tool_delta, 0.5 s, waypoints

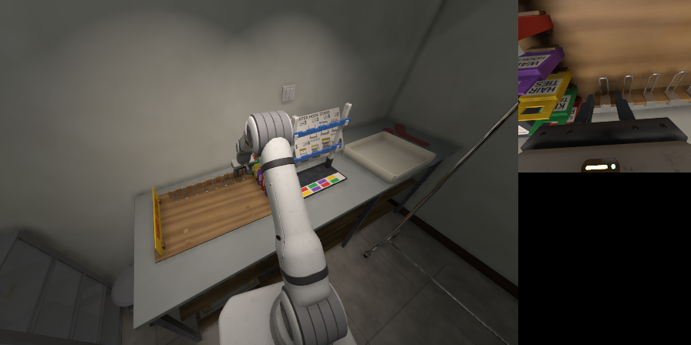R -98 637 728, -16 94 32, -90 0 -45, 38. Base. Head -14 41. Camera 715, 0 66 75, 100 0 0

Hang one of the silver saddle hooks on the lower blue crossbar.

R497500528500498501500 B500500500 E500500
